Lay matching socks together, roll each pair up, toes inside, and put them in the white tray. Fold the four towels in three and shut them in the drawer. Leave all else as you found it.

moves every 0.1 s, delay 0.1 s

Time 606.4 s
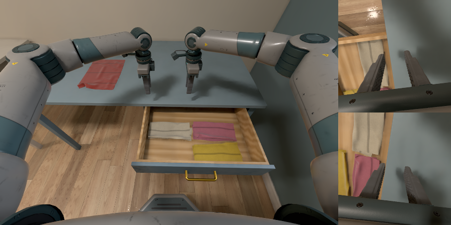C552 R529628389500600499499501600042e595549337 L474629389499600500499500600044e408555334 E500552

hold
B501502500
B503510500
B506521500
B508532499
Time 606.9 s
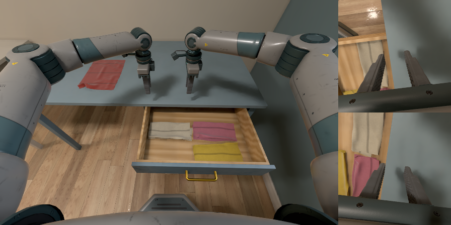C552 R528628389499600500499500600042e594549337 L473629389499600500499500600044e407555335 E500552

B511542499
B514551499
B516557499
B517562499
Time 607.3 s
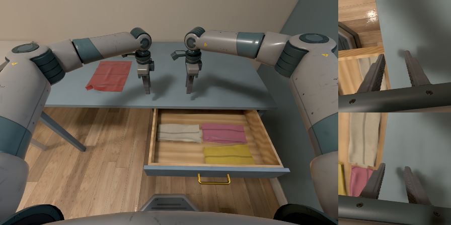C552 R528628389500600500499500600042e594549337 L473629389499600500499500600044e407555335 E500552

B518565499
B518566499
R499499499 B517564500
B517562500
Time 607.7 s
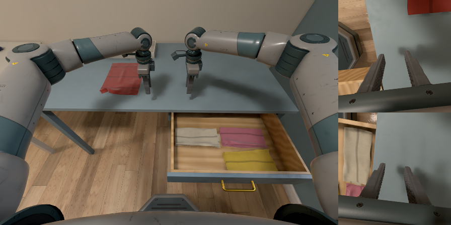C552 R529629389500600500499500600042e592549337 L474629389499600500499500600044e405555335 E500552

B516557499
B514550499
B511541500
R503499498501500500500 B508532500
